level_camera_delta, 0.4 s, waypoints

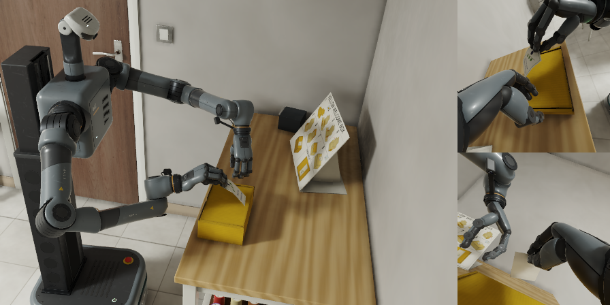R 27 907 1276, 88 45 19, 47 -88 -8, 0, tips 17 41 123, 24 53 124, 6 58 125, -14 58 121. L 76 943 1399, -14 98 14, -27 -18 95, 37, tips 17 -20 124, 26 -73 125, 6 -74 125, -15 -74 121. Base. Camera 1870, 3 53 85, 100 -6 0

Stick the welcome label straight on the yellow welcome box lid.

R499524494520510495500t501506498i500496498m500499500r500500500 L500500500500500500501t500500500i500500500m500500500r500500500 B500500500
